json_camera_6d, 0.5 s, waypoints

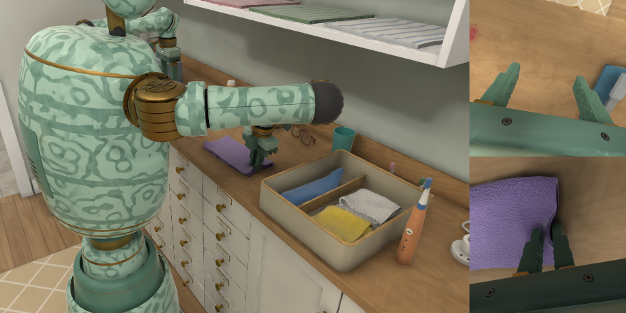R 65 25 1137, -12 80 59, 61 53 -59, 14. L -250 -299 1392, -3 87 49, -58 -41 70, 70. Base. Camera 600, 3 -87 -49
{"right": {"position": [0.065, 0.025, 1.137], "rotation": [0.786, -0.289, 0.547, 0.607, 0.528, -0.594], "gripper": 0.014}, "left": {"position": [-0.250, -0.299, 1.392], "rotation": [-0.815, 0.261, -0.517, -0.578, -0.412, 0.704], "gripper": 0.070}, "base": [0.000, 0.000, 0.000]}

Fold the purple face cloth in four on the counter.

{"right": {"position": [0.076, 0.026, 1.123], "rotation": [0.781, -0.289, 0.553, 0.610, 0.543, -0.578], "gripper": 0.038}, "left": {"position": [-0.250, -0.299, 1.392], "rotation": [-0.815, 0.261, -0.517, -0.578, -0.412, 0.704], "gripper": 0.070}, "base": [0.000, 0.000, 0.000]}
